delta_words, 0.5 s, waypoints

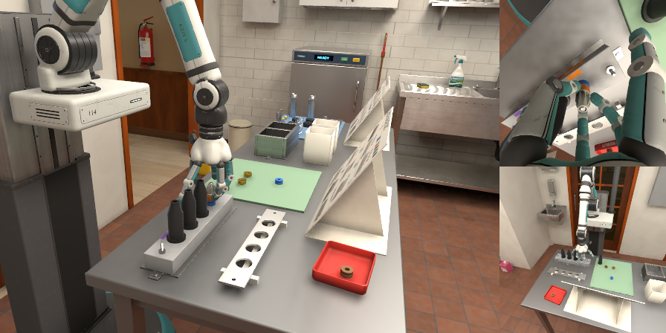R -84 413 874, 0 100 -1, 95 -1 -33, 23, tips 0 -19 147, 98 -32 141, 12 16 147, -11 15 147, -98 -32 141. Base. Camera 1348, 1 36 93, 100 -4 0

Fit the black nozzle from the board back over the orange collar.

R down 1 open 14t500493500i510497493m504505500r496506499l490497493 B500500500
